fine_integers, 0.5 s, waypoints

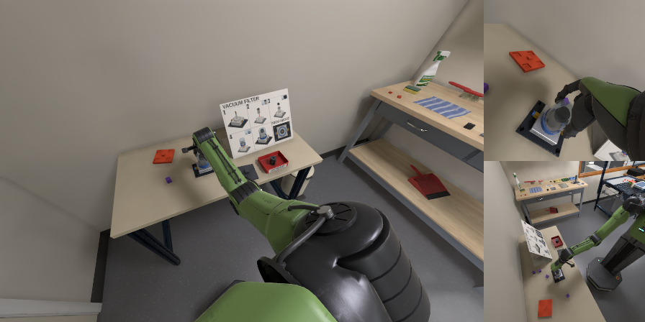R 686 -243 943, 0 0 -100, 97 -23 0, 23, tips -5 20 125, 37 72 125, 6 45 70, -10 41 63. Head -38 48. Camera 111 -49 1544, 53 -41 -74, -62 -79 0
68612,-24294,94347,-24615,-19500,-43,2327,-524,2000,12461,3735,7168,12543,646,4486,7023,-998,4112,6261,-6637,8382

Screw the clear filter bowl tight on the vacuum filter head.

68696,-24225,94300,-24726,-19451,-62,1552,1405,2751,12387,2104,6314,12302,648,4486,6944,-995,4109,6181,-6609,8382
